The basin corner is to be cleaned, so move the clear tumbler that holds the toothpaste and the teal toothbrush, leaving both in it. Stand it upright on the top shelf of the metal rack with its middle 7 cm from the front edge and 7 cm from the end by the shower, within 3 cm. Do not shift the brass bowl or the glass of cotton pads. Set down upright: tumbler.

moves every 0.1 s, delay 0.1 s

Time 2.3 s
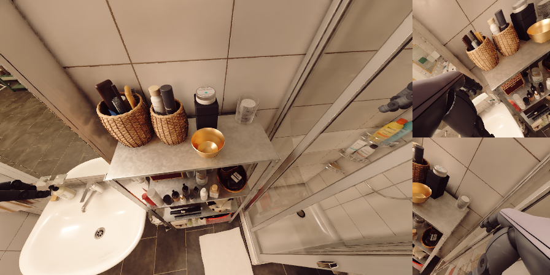C550 R590540289500600500487500599096t515488623i526605624m505606625r484606622l460602603e612507187 L418569259500600500513500401096t515512623i526395624m505394625r484394622l460398603e375534169 E492550

hold
B500502500
B500506500
B500512500
B499518500
B499524500
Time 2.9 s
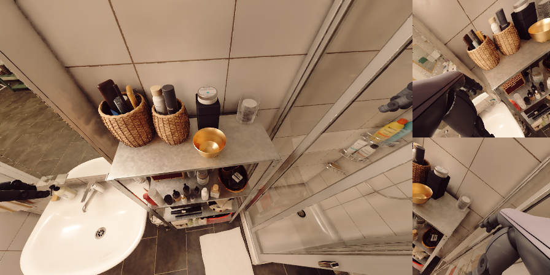C550 R590540290500600500487500599096t515488623i526605624m505606625r484606622l460602603e612507187 L418569259500600500513500401096t515512623i526395624m505394625r484394622l460398603e375534169 E492550

B499530500
B500536500
B499541500
B499546500
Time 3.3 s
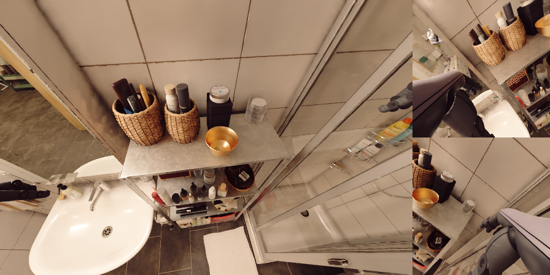C550 R590540290500600500487500599096t515488623i526605624m505606625r484606622l460602603e612507187 L418569259500600500513500401096t515512623i526395624m505394625r484394622l460398603e375534169 E492550

B499550500
B499556500
B498560500
B498564500
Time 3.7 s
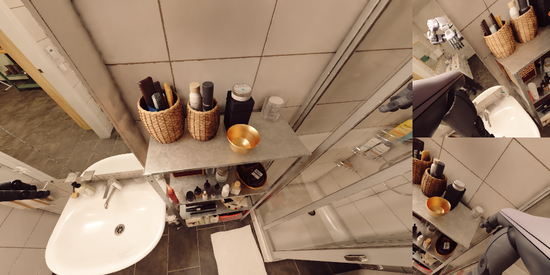C550 R590540289500600500487500599096t515488623i526605624m505606625r484606622l460602603e612507187 L418569259500600500513500401096t515512623i526395624m505394625r484394622l460398603e375534169 E492550

B498567500
B498569500
B498572501
B498574501
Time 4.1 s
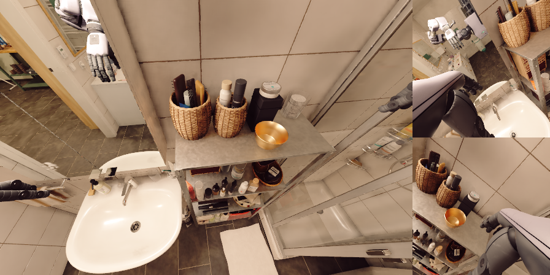C550 R590540290500600500487500599096t515488623i526605624m505606625r484606622l460602603e612507187 L418569259500600500513500401096t515512623i526395624m505394625r484394622l460398603e375534169 E492550

B499575500
B498576500
B498578500
B498577500
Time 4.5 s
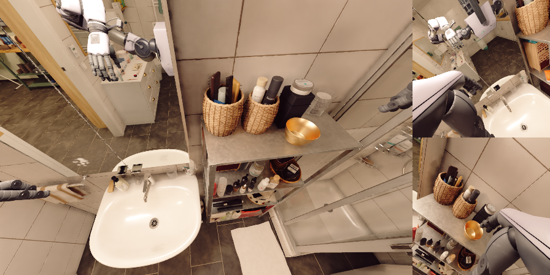C550 R590540290500600500487500599096t515488623i526605624m505606625r484606622l460602603e612507187 L418569259500600500513500401096t515512623i526395624m505394625r484394622l460398603e375534169 E492550

B498578500
B498576500
B498575500
B499574500
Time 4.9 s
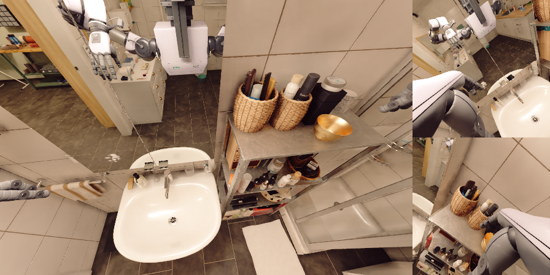C550 R590540289500600500487500599096t515488623i526605624m505606625r484606622l460602603e612507187 L418569259500600500513500401096t515512623i526395624m505394625r484394622l460398603e375534169 E492550

B499570500
B498568500
B498565500
B498562500
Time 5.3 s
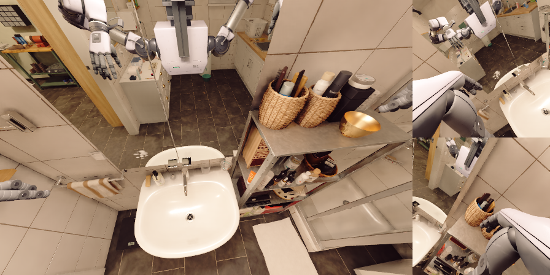C550 R590540289500600500487500599096t515488623i526605624m505606625r484606622l460602603e612507187 L418569259500600500513500401096t515512623i526395624m505394625r484394622l460398603e375534169 E492550

B499558500
B499553501
B499548501
B499542500
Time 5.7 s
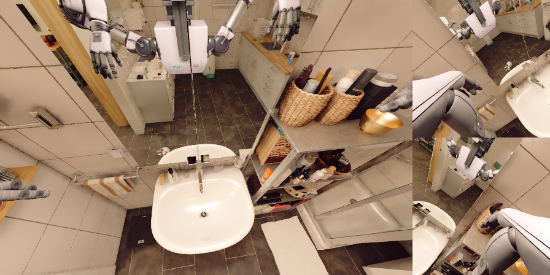C550 R590540289500600500487500599096t515488623i526605624m505606625r484606622l460602603e612507187 L418569259500600500513500401096t515512623i526395624m505394625r484394622l460398603e375534169 E492550

B499537500
B499532500
B499526500
B499520500
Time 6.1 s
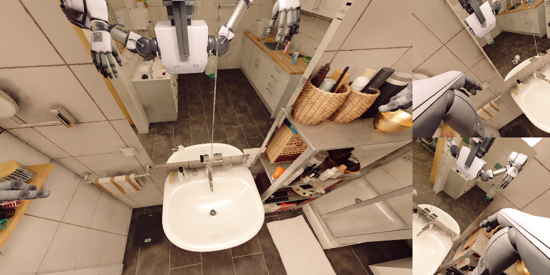C550 R590540289500600500487500599096t515488623i526605624m505606625r484606622l460602603e612507187 L418569259500600500513500401096t515512623i526395624m505394625r484394622l460398603e375534169 E492550

B500514500
B500508500
hold
hold
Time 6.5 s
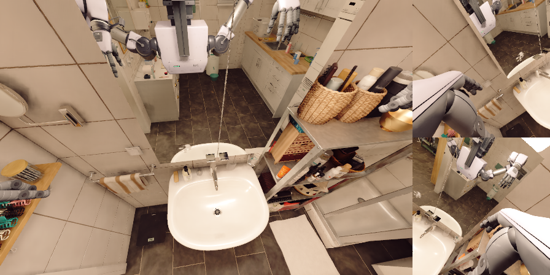C550 R590540289500600500487500599096t515488623i526605624m505606625r484606622l460602603e612507187 L418569259500600500513500401096t515512623i526395624m505394625r484394622l460398603e375534169 E492550

hold
hold
hold
R500502500 L500502500
R500506500e500506500 L500506500e500506500
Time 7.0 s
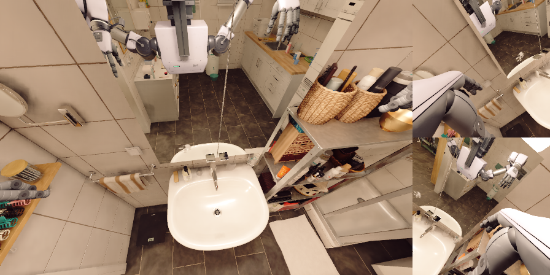C550 R590540289500600500487500599096t515488623i526605624m505606625r484606622l460602603e612507187 L418569259500600500513500401096t515512623i526395624m505394625r484394622l460398603e375534169 E492550

R500511500e499511500 L500511500e501511499
R500516500e498516500 L500516500e501516499
R500519500e500519500 L500519500e500520500
R500524500e503524500 L500524500e498525502
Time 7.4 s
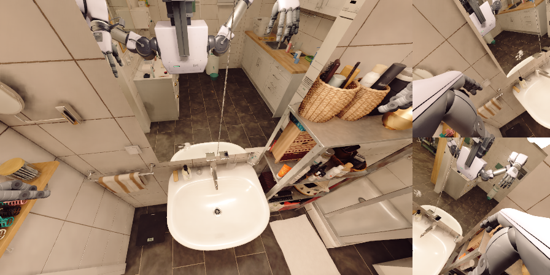C550 R590540290500600500487500599096t515488623i526605624m505606625r484606622l460602603e612507187 L418570259500600500513500401096t515512623i526395624m505394625r484394622l460398603e375534169 E492550

R500527500e507527501 L500527500e495529503
R500526500e505526501 L500526500e497527502
R500523500e502523500 L500523500e499523501
R500521500e498521500 L500520500e501520499
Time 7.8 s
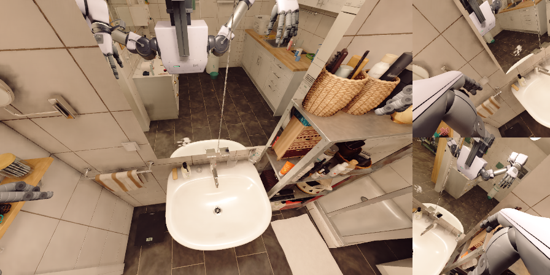C550 R590542290500600500487500599096t515488623i526605624m505606625r484606622l460602603e614509187 L418571259500600500513500401096t515512623i526395624m505394625r484394622l460398603e373536170 E492550

R500520500e498520500 L500520500e501520499
R500521500e499521500 L500521500e500521500
R500523500e501523500 L500523500e499524501
R500521500e500522500 L500521500e500521500
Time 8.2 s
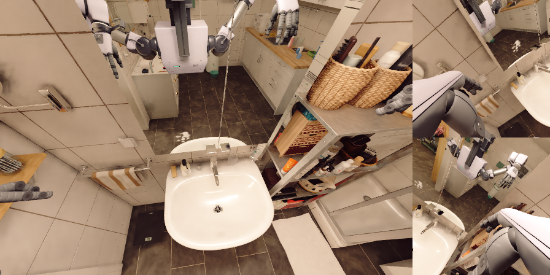C550 R590542290500600500487500599096t515488623i526605624m505606625r484606622l460602603e614508187 L418571259500600500513500401096t515512623i526395624m505394625r484394622l460398603e374536170 E492550

R500521500e499521500 L500521500e501520499
R500521500e499521500 L500521500e500521500
R500521500e500521500 L500521500e500522500
R500520500e499520500 L500520500e501520499
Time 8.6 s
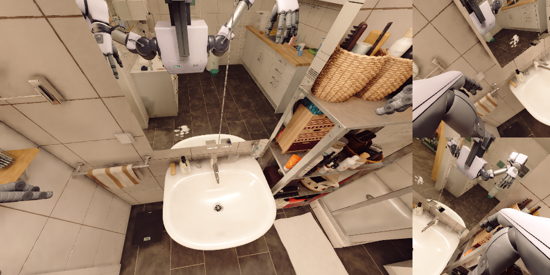C550 R590542290500600500487500599096t515488623i526605624m505606625r484606622l460602603e614508187 L418571259500600500513500401096t515512623i526395624m505394625r484394622l460398603e374536170 E492550

R500521500e500521500 L500521500e501521499
R500523500e501523500 L500523500e500523500
R500523500e501523500 L500523500e499523500
R500521500e500522500 L500522500e500522500
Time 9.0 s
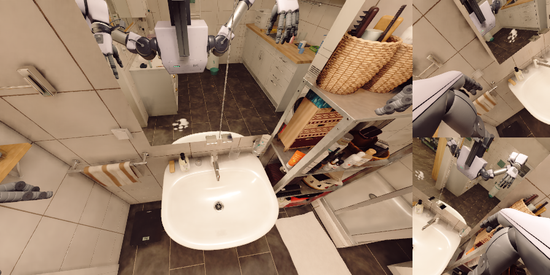C550 R590542290500600500487500599096t515488623i526605624m505606625r484606622l460602603e614508187 L418571259500600500513500401096t515512623i526395624m505394625r484394622l460398603e374536170 E492550

R500521500e499521500 L500521500e500521500
R500521500e499521500 L500521500e501521499
R500522500e500522500 L500521500e500522500
R500522500e500522500 L500522500e500522500
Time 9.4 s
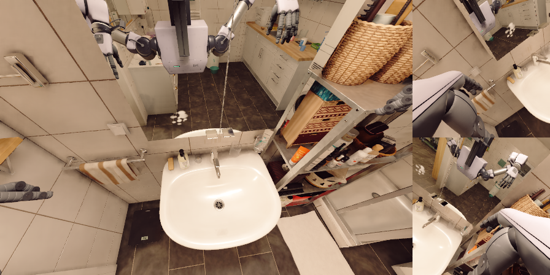C550 R590541290500600500487500599096t515488623i526605624m505606625r484606622l460602603e614508187 L418571259500600500513500401096t515512623i526395624m505394625r484394622l460398603e374536170 E492550

R500521500e500521500 L500521500e500521500
R500520500e499521500 L500521500e501520499
R500519500e497519499 L500519500e502518498
R500515500e493516499 L500515500e505514496
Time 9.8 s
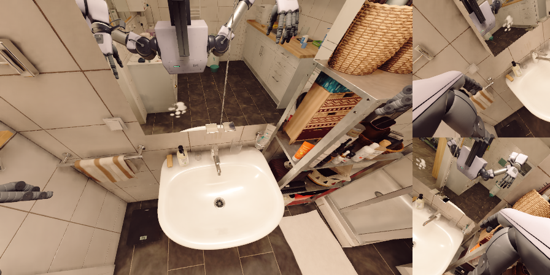C550 R590541290500600500487500599096t515488623i526605624m505606625r484606622l460602603e614508187 L418571259500600500513500401096t515512623i526395624m505394625r484394622l460398603e374536170 E492550

R500511500e494511499 L500511500e504510497
R500506500e497506500 L500506500e502506498
hold
hold
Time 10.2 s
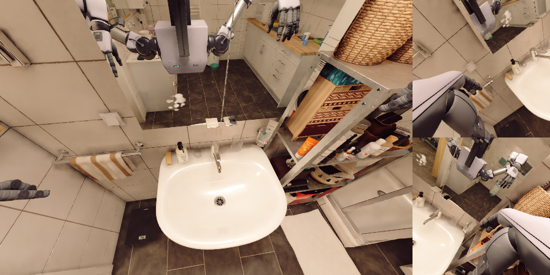C550 R590539290500600500487500599096t515488623i526605624m505606625r484606622l460602603e612507187 L418569259500600500513500401096t515512623i526395624m505394625r484394622l460398603e375533169 E492550

hold
E491494
E468478
E438458
E418444
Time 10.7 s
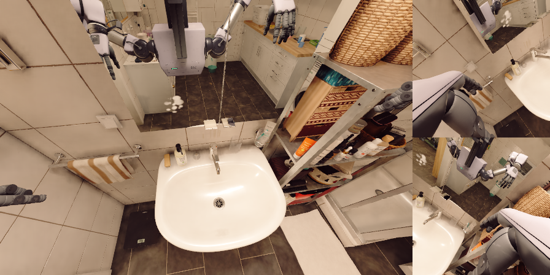C548 R588540292500600500483500599096t515488623i526605624m505606625r484606622l460602603e614507190 L417570256500600500516500401096t515512623i526395624m505394625r484394622l460398603e377534164 E490549

E419445
E443461
hold
hold
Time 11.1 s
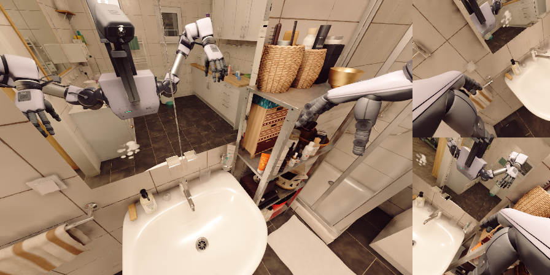C536 R565544314500600500453500588096t515488623i526605624m505606625r484606622l460602603e621511226 L414574226500600500546500411096t515512623i526395624m505394625r484394622l460398603e404538127 E472536

hold
hold
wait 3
Rr500499500
Rr502482501l501495503
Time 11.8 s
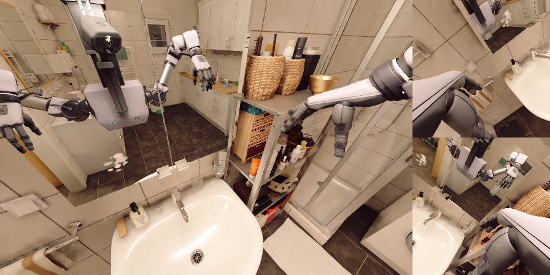C534 R561545317500600500450500586096t515488623i526605624m505606625r484606622l460602603e621512231 L414575222500600500550500414096t515512623i526395624m505394625r484394622l460398603e409539123 E470534

Rr504452489l507468506
Rr505439461l512441488
Rr503458450l511445461
Rr501484458l505472452
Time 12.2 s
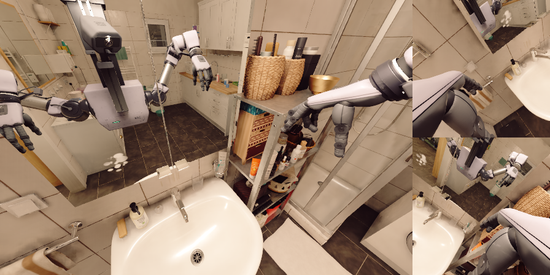C534 R561545317500600500450500586096t515488623i526605624m505606625r489546596l471552601e621512231 L414575222500600500550500414096t515512623i526395624m505394625r484394622l460398603e409539123 E470534

Rl501495470
Rl500500491
R500501500l500500497
R499507502498499501500
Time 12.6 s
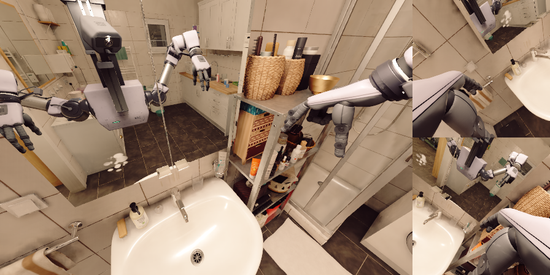C534 R561545317500600500450500586096t515488623i526605624m505606625r489540566l473537562e621512231 L414575222500600500550500414096t515512623i526395624m505394625r484394622l460398603e409539123 E470534

R498515505496498501500
R496528509494497502500
R494539512492496503500
R490548514490495504500
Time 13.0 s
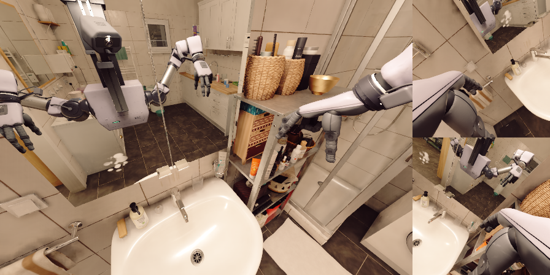C534 R560553319498600493447504585096t515488623i526605624m505606625r489540566l473537560e624516237 L414575222500600500550500414096t515512623i526395624m505394625r484394622l460398603e409539123 E470534

R487552514490495504500
R484552513491496505500
R482553512492497505500
R480551511493498506500
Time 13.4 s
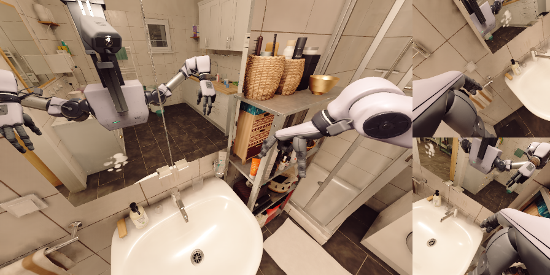C534 R554574324492597479441512580096t515488623i526605624m505606625r489540566l473537560e633534258 L414575222500600500550500414096t515512623i526395624m505394625r484394622l460398603e409539123 E470534

R477551510493499508500
R474549510494501509500e501576537
R472548509495503510500e495564529
R470546509496506511500e495554518
